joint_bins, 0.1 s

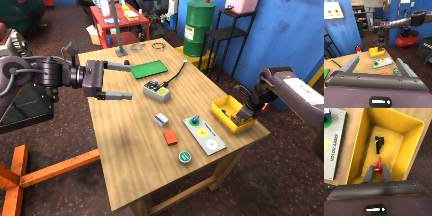R joints 83 16 -98 27 -68 12 -136, 694 -233 35, 16 15 -98, 86 -51 6, 25. L joints 20 58 5 108 -66 28 -134, 517 206 318, 37 -89 -25, -93 -34 -16, 110. Torso joints 686. Camera 136 18 619, 69 14 -71, 20 -98 0

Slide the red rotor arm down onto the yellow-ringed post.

133 134 131 139 123 125 131 3 128 128 128 128 128 128 128 255 128
